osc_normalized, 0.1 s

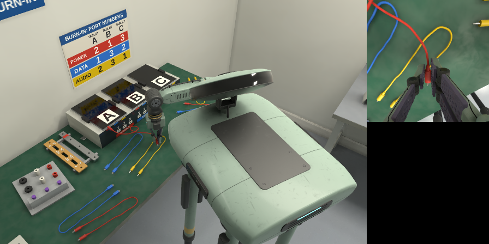R 534 99 64, -1 0 -100, -23 -97 0, 10. Base. Camera -450 467 1125, 66 -34 -67, -45 -89 1

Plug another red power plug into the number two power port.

[0.039, 0.026, 0.000, -0.002, 0.004, -0.246, 1.00, 0.000, 0.000, 0.000]
